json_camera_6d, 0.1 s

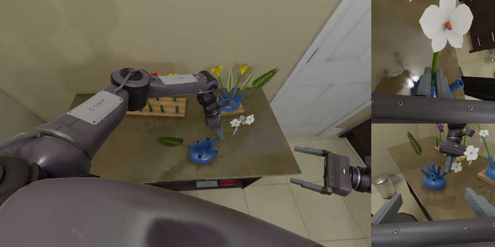R 371 137 505, -83 -14 55, 45 -74 49, 110. L 170 58 715, 40 82 40, -23 51 -83, 7. Base. Camera 745, 0 -55 -83
{"right": {"position": [0.371, 0.137, 0.505], "rotation": [-0.336, -0.653, -0.679, 0.453, -0.744, 0.491], "gripper": 0.110}, "left": {"position": [0.170, 0.058, 0.715], "rotation": [0.889, -0.238, -0.392, -0.227, 0.514, -0.827], "gripper": 0.007}, "base": [0.000, 0.000, 0.000]}

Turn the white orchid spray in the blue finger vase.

{"right": {"position": [0.372, 0.137, 0.505], "rotation": [-0.336, -0.653, -0.679, 0.453, -0.744, 0.491], "gripper": 0.110}, "left": {"position": [0.170, 0.058, 0.715], "rotation": [0.890, -0.237, -0.389, -0.223, 0.519, -0.825], "gripper": 0.026}, "base": [0.000, 0.000, 0.000]}
